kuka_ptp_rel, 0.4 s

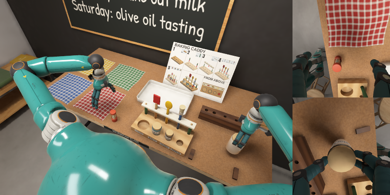R joints 83 85 -51 100 95 -95 -135, 493 -360 137, 0 0 -100, -99 14 0, 53, tips 0 -35 145, 12 35 146, -12 34 146. L joints 76 101 -46 126 -77 88 43, 380 338 146, -1 0 -100, 100 -8 -1, 126, tips 0 75 145, 12 -74 147, -12 -74 147. Torso joints 420. Base. Camera -83 -200 828, 61 35 -71, 50 -86 0

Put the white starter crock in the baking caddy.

R: PTP_REL {A1 4.39, A2 0.52, A3 -1.84, A4 5.65, A5 2.42, A6 -0.74, A7 20.55}
R: GRIP(37.9)
L: PTP_REL {A1 0.45, A2 0.38, A3 0.42, A4 0.10, A5 0.46, A6 0.28, A7 0.00}
SET_torso({t1 -2.5})
